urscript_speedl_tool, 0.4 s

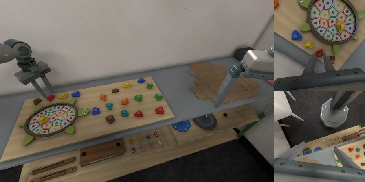R 315 311 247, 0 100 0, -98 0 20, 128. L -488 519 504, 0 100 0, -52 0 -85, 31. Base. Camera 574, 0 71 71, 100 0 0

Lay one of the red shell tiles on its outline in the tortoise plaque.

speedl(in_tool([0.000, 0.000, 0.000, 0.00, 0.00, 0.00]), a=5) # right
rq_move(0) # right
speedl(in_tool([0.001, 0.000, 0.045, 0.00, 0.00, -0.02]), a=5) # left
rq_move(193) # left
set_base([0.000, 0.000, 0.000])
